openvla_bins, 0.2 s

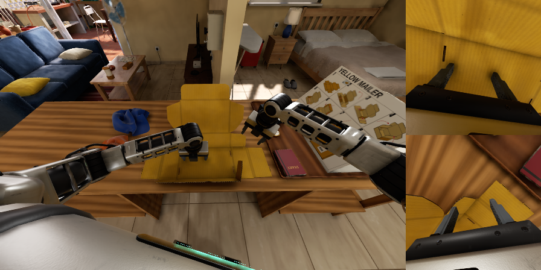R 216 7 599, -6 47 88, 78 57 -25, 72. L -36 102 609, 0 50 87, 100 -1 1, 85. Base. Head 14 50. Camera 1347, 0 -65 -76

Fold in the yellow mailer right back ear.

132 128 157 133 134 141 166 128 128 128 128 128 128 197 128 128 128 128 128
